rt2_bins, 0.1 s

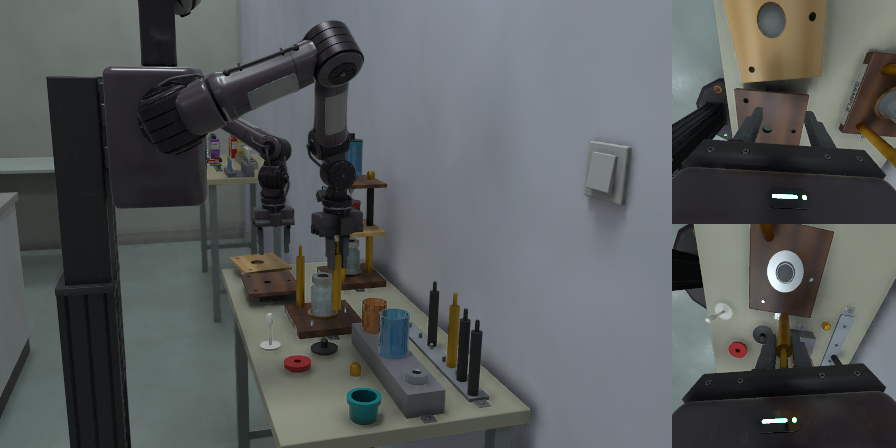R 425 -28 176, 0 -1 -100, 97 25 0, 20. L 342 346 112, 0 0 -100, 100 1 0, 61. Base. Camera 56 -1367 602, 26 94 -23, 97 -26 1

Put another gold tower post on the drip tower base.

0 119 131 126 129 128 165 221 128 128 128 128 128 128 115 128 128 128
